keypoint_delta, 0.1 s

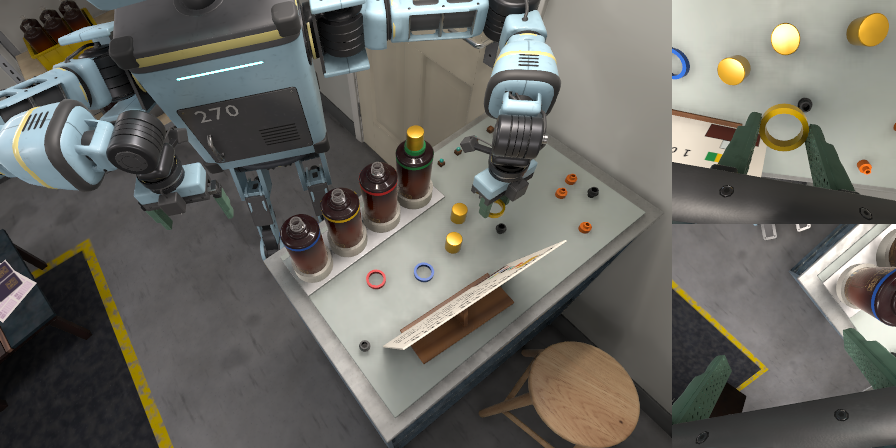R -350 623 415, 0 100 0, 99 0 13, 110. L 230 763 480, 1 100 0, 85 0 52, 44. Base. Camera 910, -12 85 51, 99 14 0

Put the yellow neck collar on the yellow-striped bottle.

R500500500 L452476501490499495507499505 B500500500
